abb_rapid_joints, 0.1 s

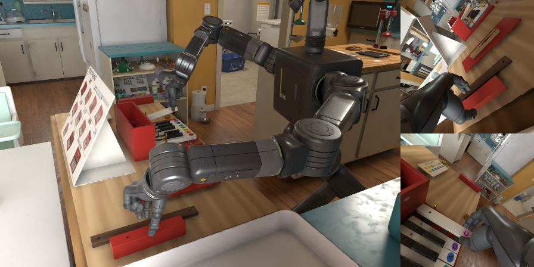R joints 121 41 -121 110 80 -98 140, 468 -270 962, 2 2 -100, 26 -97 -2, 18, tips 17 30 125, 21 64 126, 3 63 124, -10 40 66, -21 39 60. L joints 88 48 -79 45 118 -76 -85, 611 393 932, 17 4 -99, -26 97 0, 44, tips 14 -17 125, 23 -76 125, 6 -77 125, -10 -40 67, -21 -39 59. Torso joints 262. Base. Camera 617 968 1416, -19 -89 -42, -98 21 1
T_ROB_R: MoveAbsJ [120.5,40.7,-120.7,110.2,80.1,-98.1,139.6], vmax, fine, tool0;
T_ROB_R: g_MoveTo 18.3;
T_ROB_R: Set_thumb [16.8,29.8,125.4];
T_ROB_R: Set_index [21.0,63.5,126.2];
T_ROB_R: Set_middle [3.3,62.8,124.2];
T_ROB_R: Set_ring [-9.6,40.2,65.8];
T_ROB_R: Set_little [-20.6,39.0,59.6];
T_ROB_L: MoveAbsJ [88.0,47.7,-79.0,45.2,117.6,-76.4,-84.9], vmax, fine, tool0;
T_ROB_L: g_MoveTo 44.2;
T_ROB_L: Set_thumb [14.4,-17.4,124.7];
T_ROB_L: Set_index [23.3,-76.3,125.3];
T_ROB_L: Set_middle [6.3,-77.0,125.0];
T_ROB_L: Set_ring [-9.9,-40.1,66.6];
T_ROB_L: Set_little [-21.0,-38.6,59.3];
Set_torso [262.4];
Set_base [0.0,0.0,0.0];

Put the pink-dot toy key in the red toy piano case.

T_ROB_R: MoveAbsJ [120.6,41.5,-121.2,112.4,77.4,-97.2,140.2], vmax, fine, tool0;
T_ROB_R: g_MoveTo 3.8;
T_ROB_R: Set_thumb [18.4,52.6,117.8];
T_ROB_R: Set_index [20.5,51.4,122.6];
T_ROB_R: Set_middle [4.0,53.9,120.2];
T_ROB_R: Set_ring [-9.6,40.2,65.5];
T_ROB_R: Set_little [-21.1,38.9,60.0];
T_ROB_L: g_MoveTo 44.4;
T_ROB_L: Set_thumb [14.5,-17.1,124.7];
T_ROB_L: Set_middle [6.3,-77.4,125.0];
T_ROB_L: Set_ring [-10.0,-40.3,66.7];
T_ROB_L: Set_little [-20.7,-38.6,59.3];
Set_base [0.0,-0.2,0.0];
